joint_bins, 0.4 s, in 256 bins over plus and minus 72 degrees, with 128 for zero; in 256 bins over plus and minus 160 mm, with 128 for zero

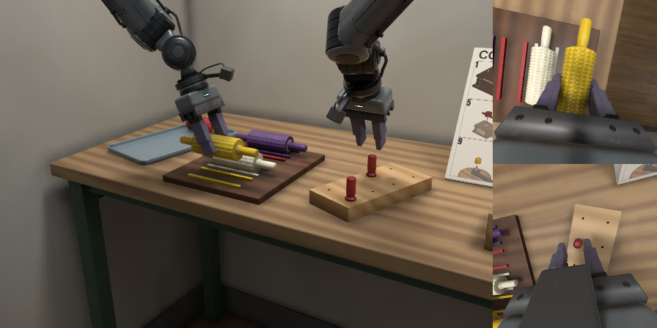R joints -29 9 -44 88 36 -33 15, 196 -80 111, 43 1 -90, -3 -100 -2, 31. L joints -41 28 -14 91 -35 -26 141, 58 211 94, 0 -41 -91, -100 1 -1, 46. Torso joints 765. Base. Camera -809 -456 459, 77 53 -35, 55 -83 -3

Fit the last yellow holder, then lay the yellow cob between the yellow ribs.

129 128 128 126 129 128 127 85 128 128 128 128 128 128 128 99 128 128 128 128
